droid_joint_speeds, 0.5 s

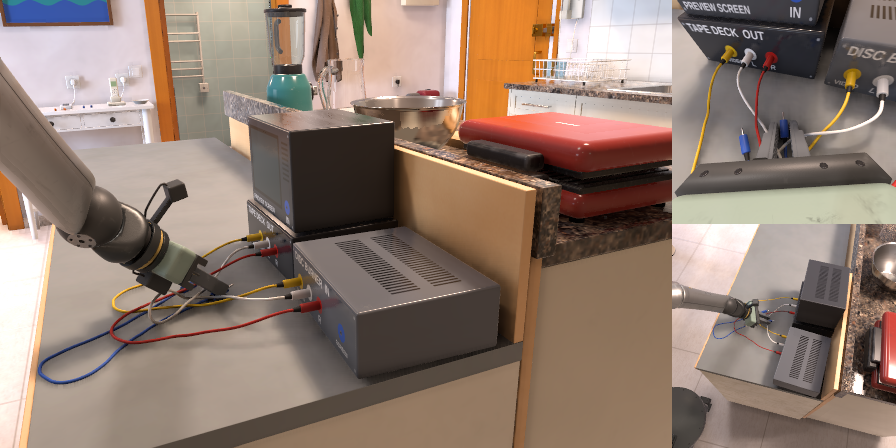R joints 40 42 3 99 -102 24 -57, 524 -484 22, 27 -69 -67, -93 -37 0, 16. Torso joints 422. Base. Camera -258 -346 370, 87 -38 -31, -41 -91 -2

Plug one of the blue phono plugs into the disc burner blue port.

[0.00, 0.02, 0.00, 0.00, -0.04, 0.00, 0.04, 0.85, 0.000, 0.000, 0.000, 0.000]
